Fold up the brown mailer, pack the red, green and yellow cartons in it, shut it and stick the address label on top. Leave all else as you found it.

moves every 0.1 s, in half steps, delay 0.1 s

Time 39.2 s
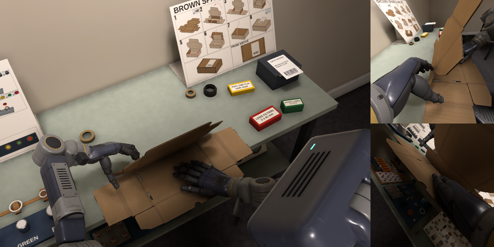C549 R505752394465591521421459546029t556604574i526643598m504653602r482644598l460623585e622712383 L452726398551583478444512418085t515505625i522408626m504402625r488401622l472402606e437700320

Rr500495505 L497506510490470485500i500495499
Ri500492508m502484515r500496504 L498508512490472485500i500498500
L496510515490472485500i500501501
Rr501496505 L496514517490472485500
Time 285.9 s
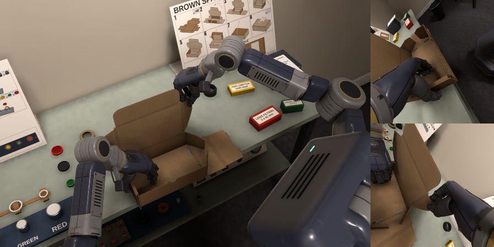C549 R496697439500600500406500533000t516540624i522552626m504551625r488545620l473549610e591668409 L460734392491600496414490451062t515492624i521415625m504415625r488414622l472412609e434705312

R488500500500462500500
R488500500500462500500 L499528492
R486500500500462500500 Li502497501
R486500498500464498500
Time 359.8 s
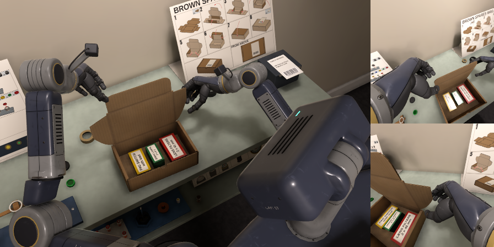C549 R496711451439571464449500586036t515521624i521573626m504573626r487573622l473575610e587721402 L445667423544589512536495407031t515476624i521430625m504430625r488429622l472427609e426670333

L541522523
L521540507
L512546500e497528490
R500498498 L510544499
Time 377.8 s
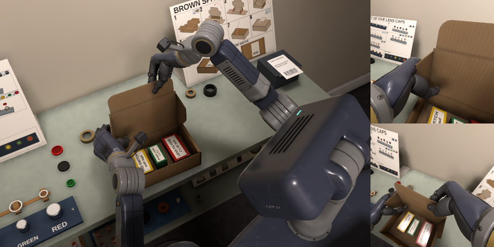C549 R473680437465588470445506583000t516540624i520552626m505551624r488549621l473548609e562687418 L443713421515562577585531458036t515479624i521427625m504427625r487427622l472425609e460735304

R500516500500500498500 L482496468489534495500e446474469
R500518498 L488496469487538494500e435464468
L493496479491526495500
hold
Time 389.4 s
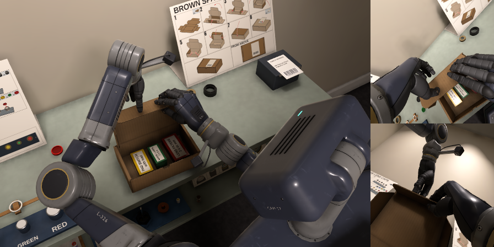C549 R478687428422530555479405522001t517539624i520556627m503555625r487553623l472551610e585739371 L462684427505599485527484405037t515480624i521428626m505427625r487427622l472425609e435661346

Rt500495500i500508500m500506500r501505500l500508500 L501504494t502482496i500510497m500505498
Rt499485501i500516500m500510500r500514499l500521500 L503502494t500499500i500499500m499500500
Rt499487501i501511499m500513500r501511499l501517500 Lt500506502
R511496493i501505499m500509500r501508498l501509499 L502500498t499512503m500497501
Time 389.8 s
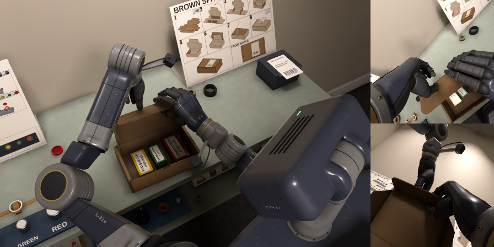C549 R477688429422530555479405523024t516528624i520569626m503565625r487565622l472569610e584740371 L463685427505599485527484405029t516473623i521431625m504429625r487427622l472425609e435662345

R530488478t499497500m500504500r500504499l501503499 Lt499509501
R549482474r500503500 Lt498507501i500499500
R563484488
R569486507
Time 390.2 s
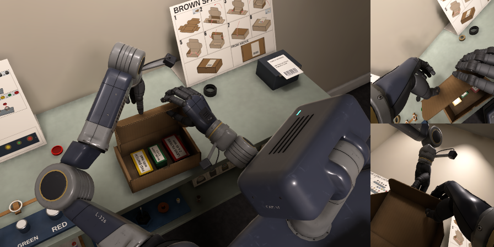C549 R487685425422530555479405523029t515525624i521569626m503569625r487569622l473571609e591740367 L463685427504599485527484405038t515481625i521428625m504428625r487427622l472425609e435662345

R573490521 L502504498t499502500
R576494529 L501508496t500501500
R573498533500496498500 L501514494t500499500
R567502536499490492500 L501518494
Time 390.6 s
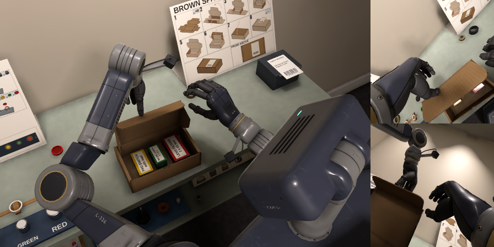C549 R501684430422530555479405522029t515525624i521569626m503569625r488570622l473572609e602738368 L463686426504599485527484405040t514483625i521428625m504428625r487427622l472425609e435662345

R549508534498484486500 L502518498t500497499
R524516531499476480500 L500516500t500496499
R507518527499472478500 L500516500
R497518525499470476500 L498516500t501497500
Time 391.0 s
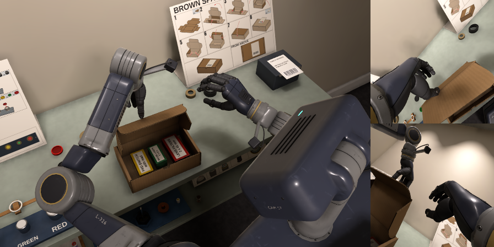C549 R510688438419542540462409518029t515525624i521569626m503569625r488570622l473572609e631711387 L463689426504599485527484405038t514481624i521428625m504428625r487427622l472425609e434664345

R493518523501466474500 L498516500t501496500
R489522528500464470500e508334578 L501512492504500501500t501494500
R488526530500460468500 L507502477512500502500t501492499
R486528530500456466500 L514498464519500506500t502491499
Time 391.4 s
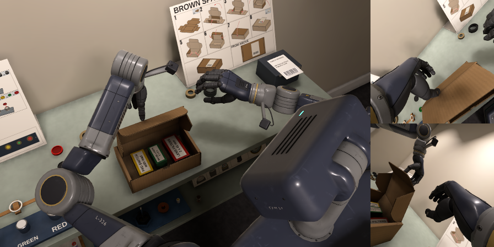C549 R508693442421557521443418507029t515525624i521569626m503569625r488570622l473572609e636684401 L464689425504599486527486405040t514483625i521428625m504428625r487427622l472425609e434665344

R486524530500456466500 L517498456523500507500t502493499e468516458
R485524528500456466500e449440531 L520502453525500507500t502497500e470518453
R487524526500456466500e397442547 L522510453525500507500t501501501e474526457
R485530528498456466500e375440546 L523516457525500505500t501504501e479530458
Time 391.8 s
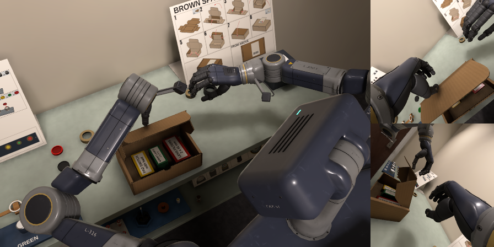C549 R506701449438578493424438481029t515525624i521569626m503569625r488570622l473572609e615656416 L468690416498600506527506404029t515472623i521428625m504428625r487427622l472425609e426670333

R482524531500458468500 L519520459523502505500t501505501
R487522522500466472500 L514518466519502506500t501506501
R495510509500482486500 L508510481t500507501
L505502491502500500500t499507501
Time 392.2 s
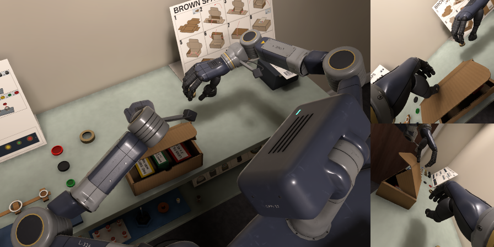C549 R503705453457588480421453462029t515525624i521569626m503569625r488570622l473572609e594654422 L470693410495598519526520406031t517474624i521428625m504428625r487427622l472425609e424675327

Lt499507501
Lt499506501
hold
hold
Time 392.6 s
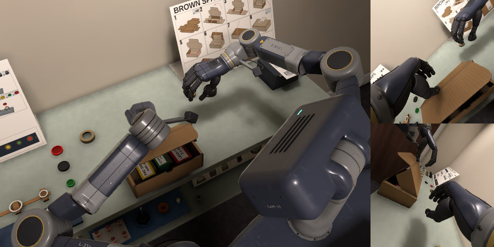C549 R504705453457588480421453462029t515525624i521569626m503569625r488570622l473572609e594654422 L471693410495598519526520406036t516479625i521428625m504428625r487427622l472425609e424675327

R500498496 L500500498t499504501
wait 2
Lt499503500
hold
R495500495t500502500i500495499m501497500r500496500l500497500 Lt498505499i500497500m500497500r500497500l500498500
R461506479500498500500t500511500i500487499m501489500r500488500l500488500 Lt498515499i500489500m500489500r500489500l501491500
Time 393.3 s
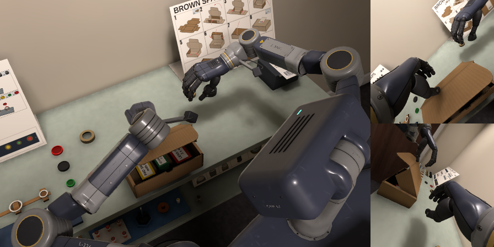C549 R503705453457588480421453462029t515525624i521569626m503569625r488570622l473572609e594654422 L470693410495598519526520406037t516480625i521428625m504428625r487427622l472425609e424675327

R423512461500494500500i500488500m500489500r500488500l500488500 Lt498517499i500489500
R405516453502492500500t500510500i500496500m500495500r500494500l500495500 L503500492504494501500t499515499
R405516451502494500500t500503500i500497500m500496500r500497500l500497500 L508500485510488503500t500510499l500496500
R413518452500496500500i500499500m500500501 L515498478515492504500t501506499
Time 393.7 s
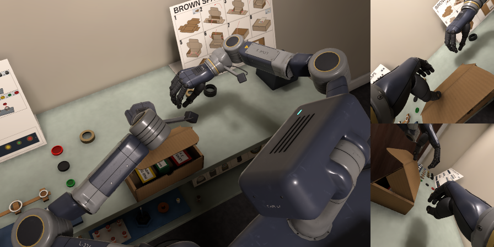C549 R487709445459588478422453458008t515536624i521558625m504559625r488558622l473561609e582657423 L471693409493598521529522407062t514494624i521417625m504417625r487417622l473416609e424675327

R422520455t501506498i500494499m500497499 L517496474517498506500t501503500
R426522457t500501500i500499500m500498500e441514495 L517496472519500508500t502500500
R430524458t501507498i500496499m500497499 L516498470519500508500t502499501
R439530463t500498501i500502500m500499500 L517500472519500506500t502498501e496508486
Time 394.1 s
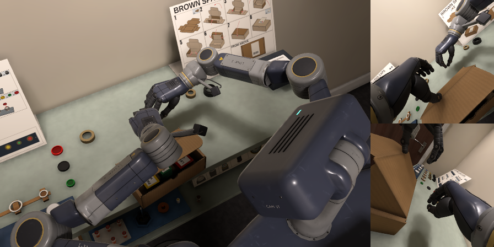C549 R469714436459588477423453457002t515539623i521555625m504557625r487557622l473559609e569660422 L474692404488593534530536412064t514495624i521417625m504417625r487416622l473414609e423677324

R454538472 L515502474519500506500t501498501
R476548483i500503501 L513502478515500506500t501498500
R495552491 L512502484513500504500t501499500
R507536489m500501500 L509502489510500503500
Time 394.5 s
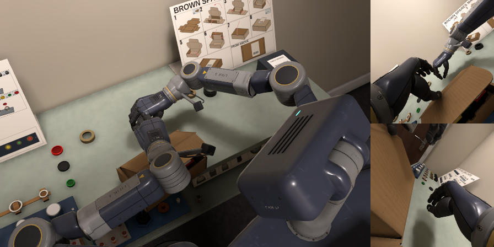C549 R460723430459588477423453457003t515538624i521557625m504556625r487557622l473559609e563667422 L476692400484588545528548417059t514490624i521417625m504417625r487416622l473414610e422679322

R512512484 L507502491506500501500
R510500487
hold
Lt502502500
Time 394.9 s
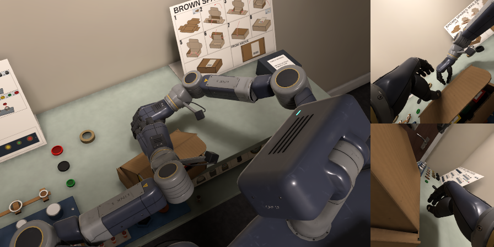C549 R462727428459588477423453457004t515537624i521557626m504557625r487557622l473559609e566667422 L477692398484586549528552419058t515489624i521417625m504417625r487416622l473414610e422680322

hold
hold
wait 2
R504498500
hold
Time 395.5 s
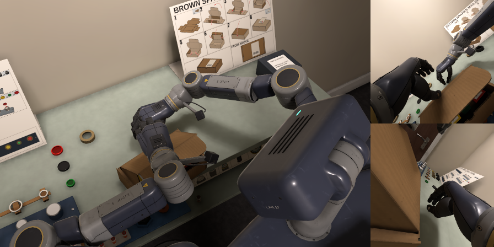C549 R462727428459588477423453457004t515537624i521557626m504557625r487557622l473559609e566667422 L477692399484586549528551419058t515489624i521417625m504417625r487416622l473414610e422680322

hold
hold
R511464507 L500500504t502503500
R522430513 L495500511
R533424508 L494498515
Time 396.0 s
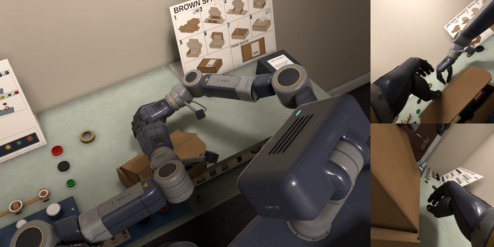C549 R463724429459588477423453457004t515537624i521557626m504557625r487557622l473559609e567665422 L477692399484586549528551419058t515489624i521417625m504417625r487416622l473414610e422680322

R540436499 L491498521t501502500e498496496
R549450492 L487500528
R554462483e554458497 L485500528
R558464479 L487500526t499500500
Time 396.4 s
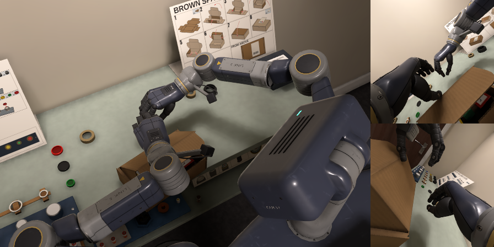C549 R473708429459588478423453457004t515537624i521557626m504557625r487557622l473559609e580652423 L474692405484586548528551419059t516491624i521417625m504417625r487416622l473414610e422680321

R554466479 L487498524
R532480486 L490498519
R511494493 L494498513t499500500
L495500507
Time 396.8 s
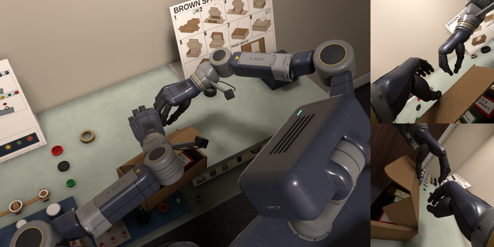C549 R482703426458588478423453458004t515537624i521557626m504557625r487557622l473559609e588647421 L472692409484586548528551419059t515491624i521417625m504417625r487416622l473414609e422680321

Lt500499500
hold
hold
hold
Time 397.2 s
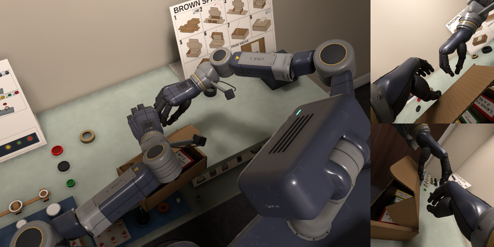C549 R481703426459588477423453457004t515537624i521557626m504557625r487557622l473559609e588647421 L471692411484586549528551419058t515490624i521417625m504417625r487416622l473414610e422680321

hold
L504498498
Lt500501501
hold
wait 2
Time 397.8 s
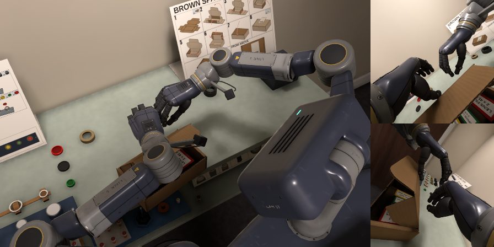C549 R481703426459588477423453457004t515537624i521557626m504557625r487557622l473559609e588647421 L471692410484586549528551419058t515490625i521417625m504417625r487416622l473414610e422680322

hold
R487506522 L498458498t500495499i500509500m500508500r500508500l500507500e497472504
R473514544 L496418499t500492499i500511500m500511500r500511500l500511500e498450512
R470518550 L497412490498504502500t500491499i500506500m500506500r500505500l500510499e499446506
R470518548 L503426475497512504500t500496500i500504500m500505500r500505500l500503499e492454485
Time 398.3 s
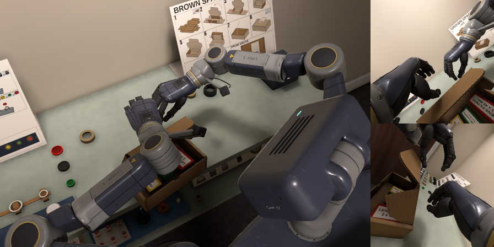C549 R477706434459588477423453457004t515537624i521557626m504557625r487557622l473559609e580652423 L470679410484586548527551418042t515483624i521426625m504426625r487425622l473424609e422672323

R469516542 L511456442491526507500t500497500l500501500e484480452
R472520534 L519486409483540510500t500501500i500501500m499500500e480504424
R480526519 L522502390479546513500t501491498i500505499m500502499l500501500e481518410
R485532506 L526508386478550515500t500497500i500501500m500501500e487524411
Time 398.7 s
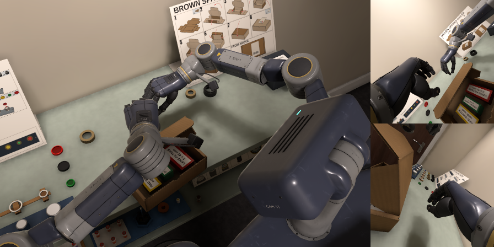C549 R470711441459588477423453457004t515537624i521557626m504557625r487557622l473559609e569660422 L474674392489590542500542409037t515480624i521428625m504427625r487428622l473425609e418670308

R490534497 L528510388478552515500t500492499i500504499m500503499e494530418
R491538491 L528514390477552513500t500502501i500498501m500500501
R493538489 L526522400477550513500
R490538487 L524536416478550515500
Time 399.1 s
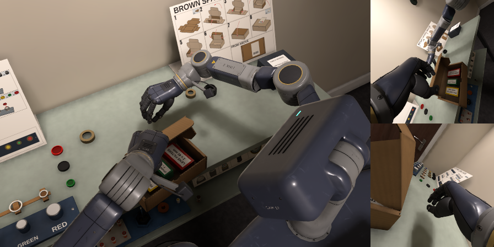C549 R468719440459588477423453457004t515537624i521557626m504557625r487557622l473559609e566665422 L480678368493595531461525412033t515477624i521428626m504429625r487428622l473425609e418677293

R491538489 L522566449478550515500
R493534491 L518594482477550513500e515570504
R497520494 L516610502477548513500e518568514
L515616508479546513500e523562519
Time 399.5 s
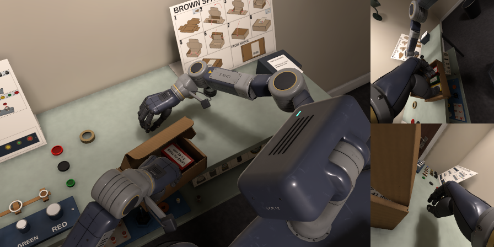C549 R466726439459588477423453457004t515537624i521557626m504557625r487557622l473559609e564670422 L483697362491598518429506430035t515478624i521428626m504428626r487428622l473425609e421691293

L513612508481540512500e520554516
R502498498 L511604509485534510500e520544512
L505588511493522507500e520540498
L500574512498508502500e520538485
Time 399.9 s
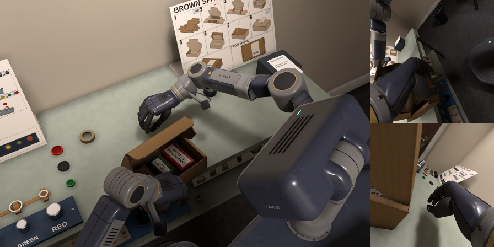C549 R466726439459588477423453457004t515537624i521557626m504557625r487557622l473559609e564670422 L485720364488599509413494451035t515478624i521428626m504428626r487428622l473425609e426702295

L495562511500502500500
L492548513
L486526518
L482508520
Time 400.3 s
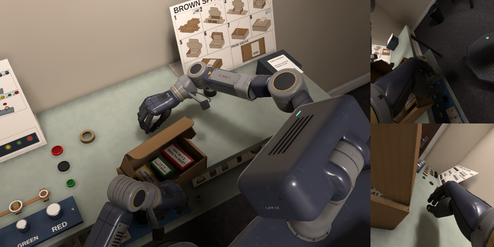C549 R466726438459588477423453457004t515537624i521557626m504557625r487557622l473559609e564670422 L483731367488599509413493452035t515478624i521428626m504428626r487428622l473425609e429707292

L483500522
L483498522
L483498522
L483498522
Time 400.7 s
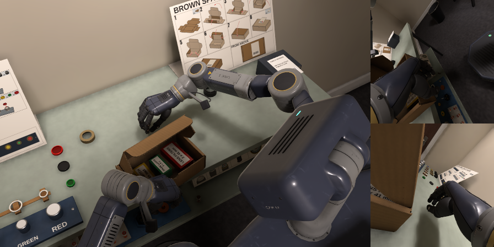C549 R466726439459588477423453457004t515537624i521557626m504557625r487557622l473559609e564670422 L479731372488599509413494451035t515478624i521428626m504428626r487428622l473425609e428707295

L483498522
L483498522
L483498522
L482498520
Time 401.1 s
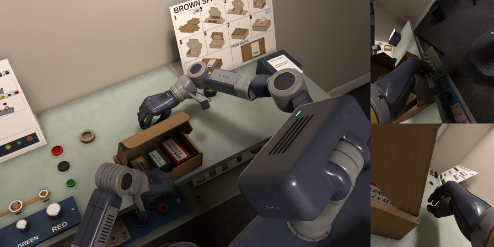C549 R466726439459588477423453457004t515537624i521557626m504557625r487557622l473559609e564670422 L474731378488599509413494451035t515478624i521428626m504428626r487428622l473425609e427705298

L489498511l499500501
hold
L502500500
hold
L504494498t500503500i500497500m500496500r500497500l500498500
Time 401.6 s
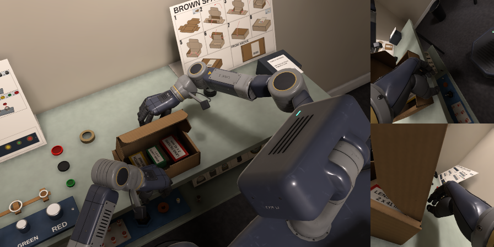C549 R466726438459588477423453457004t515537624i521557626m504557625r487557622l473559609e564670422 L473731379488599509413494451035t515478624i521428626m504428626r487428622l472425610e427705299

L508464485t500506500i500494500m500493500r500493500l499494500e488478503
L515432474500498500500t500506500r500494500l500494499e482464504
R504498498 L511414476502486500500e480460504
L506406483503472496500e480460501
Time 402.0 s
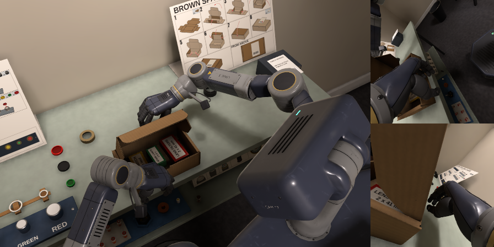C549 R466726439459588477423453457004t515537624i521557626m504557625r487557622l473559609e564670422 L474721376487599509414494450046t515484624i521422626m504422626r487422622l472420609e424699299

L500398488507458491500e482454500
L495394495509448491500e480446499
L494394497509444491500e480434504
L494396503509444489500e483426510
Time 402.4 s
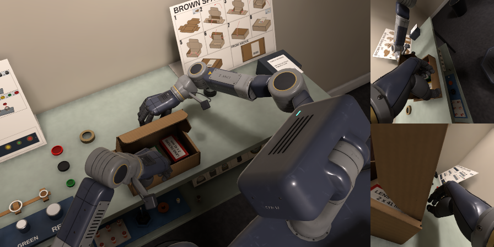C549 R466726438459588477423453457004t515537624i521557626m504557625r487557622l473559609e564670422 L474698374490599511435502424048t515484624i521422626m504421626r487421622l472419609e420686299

L497416521509444489500e486428520
L497440543509444489500
L500458561509446489500
L501468570509446491500
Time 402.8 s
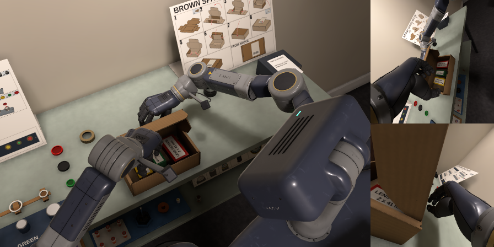C549 R466726438459588477423453457004t515537624i521557626m504557625r487557622l473559609e564670422 L473682381493599514473512404048t515484624i521422626m504421626r487421622l472419609e418671306

L503474574509444491500
L503476574511444491500
L501480572511450493500e524446565
L495488569507458493500
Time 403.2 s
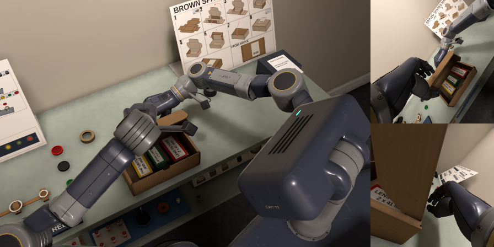C549 R466727439459588477423453457004t515537624i521557626m504557625r487557622l473559609e564670422 L473677395494598517511518402048t515484624i521422626m504421626r487421622l472419609e420661318

L485506560505474495500
L480520549504490500500
L485516528
L495506507500498500500
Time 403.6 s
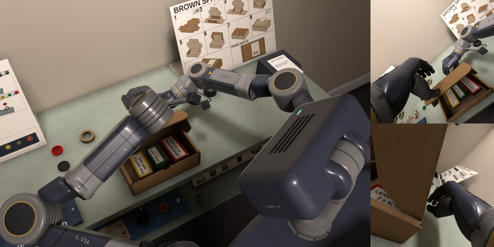C549 R466727439459588477423453457004t515537624i521557626m504557625r487557622l473559609e564670422 L470677409493598520531521407048t515484624i521422626m504421626r487421622l472419609e424658327

hold
hold
L502506502
L499516506
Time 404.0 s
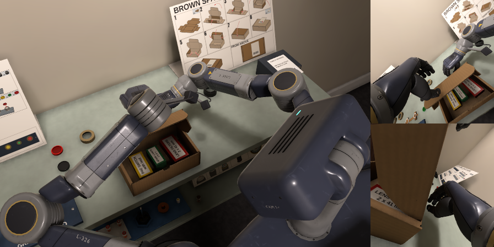C549 R466726438459588477423453457004t515537624i521557626m504557625r487557622l473559609e565670422 L469678410493598520532521408048t515484624i521422626m504421626r487421622l472419609e424658327

L499518504
R500498496 L502518498e498506496
R491498489 L508518485504500501500e495504489
R481498480 L513518474508500503500
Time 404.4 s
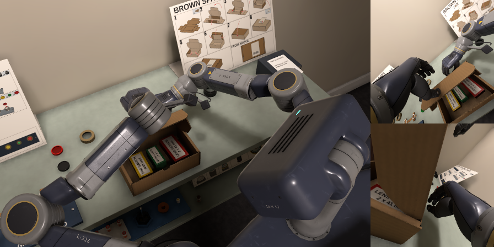C549 R466727439459588477423453457004t515537624i521557626m504557625r487557622l473559609e564670422 L469682411493598520532521408048t515484624i521422626m504421626r487421622l472419609e424660327

R479498474500498500500 L516522470513500504500
R478498472 L518526467515500506500
R483498474 L516530468517500506500
R489498475 L516532470517500506500
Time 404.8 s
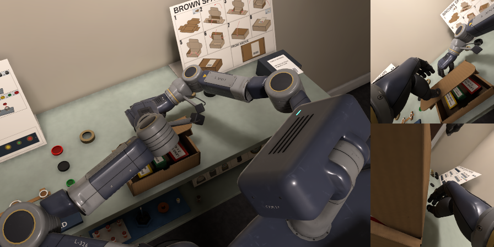C549 R461726433459588477423453457004t515537624i521557626m504557625r487557622l473559609e562669421 L472688405489595530531532410048t516484624i521422626m504421626r487421622l472419609e422665322

R496498482 L513532476517500506500t499501500
R503498490 L510528483517500506500
L507524489515500506500e497520490
L503520494513500504500e501514494
